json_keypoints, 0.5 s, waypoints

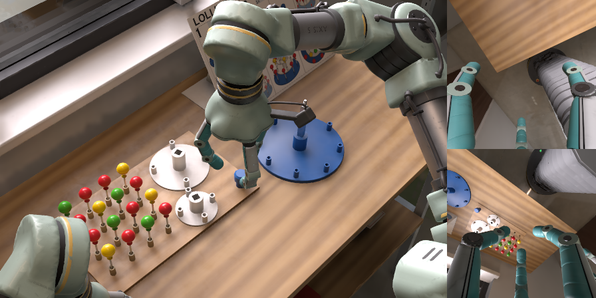R 429 -144 1188, 0 0 -100, 0 100 0, 45, tips 0 -30 147, 27 15 147, -26 15 147. L 415 180 1103, 0 0 -100, 0 -100 0, 142, tips 0 82 147, 71 -41 147, -71 -41 147. Base. Camera 50 322 1887, 44 -50 -74, -76 -66 0
{"right": {"points": [428.9, -143.7, 1307.7, 428.6, -176.1, 1187.7, 428.5, -111.1, 1187.8], "thumb": [0.0, -30.5, 146.9], "index": [26.5, 15.2, 146.5], "middle": [-26.5, 15.2, 146.5]}, "left": {"points": [415.2, 180.1, 1222.5, 415.0, 99.1, 1102.5, 415.0, 261.2, 1102.6], "thumb": [0.0, 82.0, 146.6], "index": [71.1, -41.0, 146.5], "middle": [-71.1, -41.0, 146.5]}, "base": [0.0, 0.0, 0.000]}

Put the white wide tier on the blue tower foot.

{"right": {"points": [428.7, -142.3, 1307.8, 428.5, -175.0, 1187.8, 428.4, -109.5, 1187.8], "thumb": [0.0, -30.7, 146.9], "index": [26.9, 15.3, 146.6], "middle": [-26.9, 15.3, 146.6]}, "left": {"points": [415.2, 181.4, 1222.4, 415.0, 100.4, 1102.4, 414.9, 262.5, 1102.4]}, "base": [69.7, -27.4, 0.269]}
